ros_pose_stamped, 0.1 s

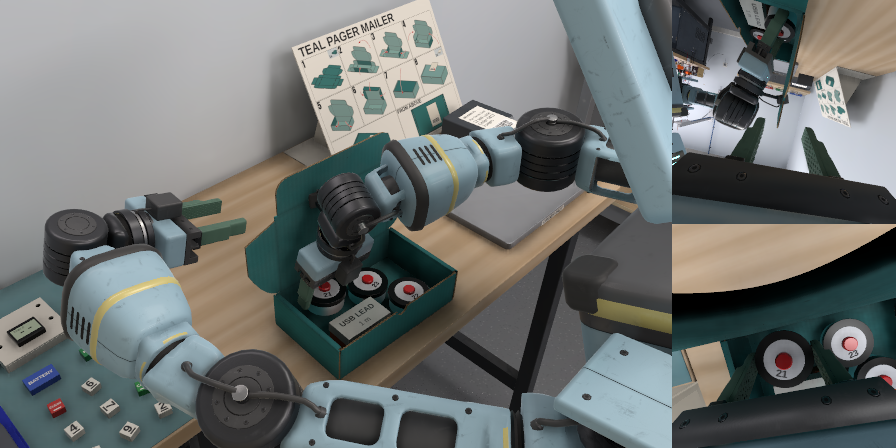R 567 101 64, 27 -3 -96, -9 -100 0, 69. L 625 234 254, -9 -96 -25, 100 -9 -2, 50. Base. Camera 0 658 824, 55 -56 -62, -71 -70 1
right_pose: {position: {x: 0.5674, y: 0.1006, z: 0.0644}, orientation: {x: 0.989, y: -0.046, z: 0.138, w: 0.009}}
right_gripper: {position: 0.0692}
left_pose: {position: {x: 0.6249, y: 0.2343, z: 0.2543}, orientation: {x: 0.579, y: 0.540, z: -0.455, w: 0.407}}
left_gripper: {position: 0.0505}
base: {forward: 0.0000, left: 0.0000, turn_left: 0.000}

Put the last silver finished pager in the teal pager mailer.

right_pose: {position: {x: 0.5672, y: 0.1006, z: 0.0408}, orientation: {x: 0.989, y: -0.046, z: 0.139, w: 0.008}}
right_gripper: {position: 0.0620}
left_pose: {position: {x: 0.6244, y: 0.2341, z: 0.2545}, orientation: {x: 0.579, y: 0.540, z: -0.455, w: 0.407}}
